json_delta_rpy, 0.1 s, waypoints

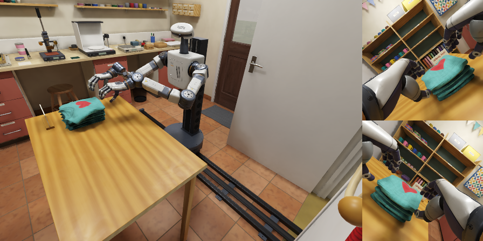R 741 -68 137, 58 14 -80, 78 18 60, 46, tips 15 17 124, 21 77 125, 4 77 125, -13 78 122, -28 79 109. L 738 76 135, 58 -13 -80, -78 18 -60, 46, tips 15 -16 124, 21 -77 125, 4 -78 125, -13 -78 121, -28 -80 109. Base. Camera 1049 1070 625, -57 -61 -55, -75 66 5

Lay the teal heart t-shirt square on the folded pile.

{"right": {"position": {"x": 0.2, "y": -5.1, "z": 22.6}, "rotation": {"roll": -2.1, "pitch": 7.3, "yaw": -0.4}, "thumb": {"thumb_x": -0.3, "thumb_y": -0.8, "thumb_z": 0.1}, "index": {"index_x": 0.0, "index_y": 0.4, "index_z": 0.4}, "middle": {"middle_x": -0.2, "middle_y": -0.6, "middle_z": -0.1}, "ring": {"ring_x": 0.0, "ring_y": -0.3, "ring_z": -0.1}}, "left": {"position": {"x": 0.7, "y": 5.3, "z": 23.0}, "rotation": {"roll": 1.1, "pitch": 7.2, "yaw": 0.1}, "grip": 0.49, "thumb": {"thumb_x": 0.0, "thumb_y": 0.3, "thumb_z": 0.0}, "index": {"index_x": 0.1, "index_y": -0.4, "index_z": 0.2}, "middle": {"middle_x": -0.2, "middle_y": -0.5, "middle_z": -0.1}, "ring": {"ring_x": 0.3, "ring_y": 0.4, "ring_z": -0.1}, "little": {"little_x": 0.1, "little_y": -0.1, "little_z": 0.0}}, "base": {"forward": 0.0, "left": 0.1, "turn_left": 0.0}}
